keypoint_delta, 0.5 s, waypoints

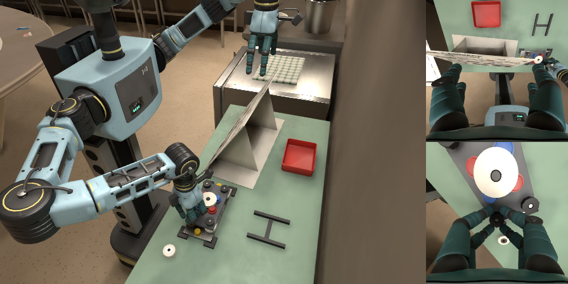R -96 668 438, 0 100 -1, 68 -1 -73, 8, tips 19 -12 131, 19 12 131, -19 12 131, -19 -12 131. L 121 328 704, 0 100 0, -37 0 -93, 112, tips 19 66 131, 19 -66 131, -19 -66 131, -19 66 131. Base. Camera 729, -3 67 75, 100 5 0

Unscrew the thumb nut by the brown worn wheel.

R500499501531500508467500490i500500499m500499500r500500500 L500500500500500500500500500 B500500500
